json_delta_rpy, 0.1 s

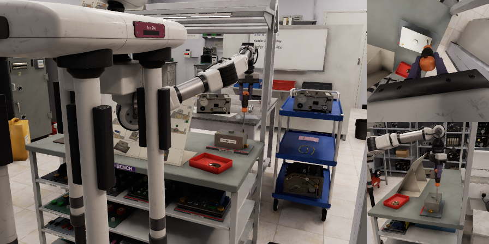R 837 -250 257, 1 0 -100, 53 -85 1, 31. Base. Camera -629 -561 514, 89 38 -25, 40 -92 1

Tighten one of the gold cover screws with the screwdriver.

{"arm": {"rotation": {"roll": 0.0, "pitch": 0.1, "yaw": -6.1}, "grip": 0.20}}
